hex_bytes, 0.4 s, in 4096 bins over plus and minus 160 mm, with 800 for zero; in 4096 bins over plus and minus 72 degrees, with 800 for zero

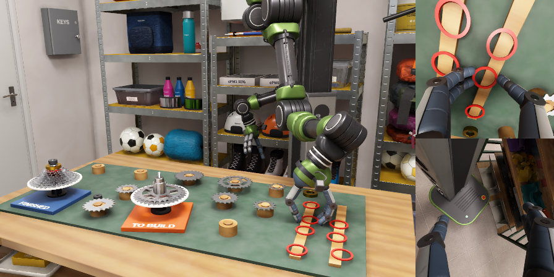R 219 508 1703, 8 82 -56, -58 -42 -70, 126, tips 0 -75 146, 12 74 147, -12 74 147. L 252 427 858, 1 100 0, -99 1 14, 37, tips 0 29 145, 12 -25 146, -12 -25 146. Base. Camera 1352, 0 24 97, 100 2 0

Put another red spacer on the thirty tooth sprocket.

8008008008008008000008008008008008008008008008007FE8335E58118537FFD52800800800800800800800800800800800800
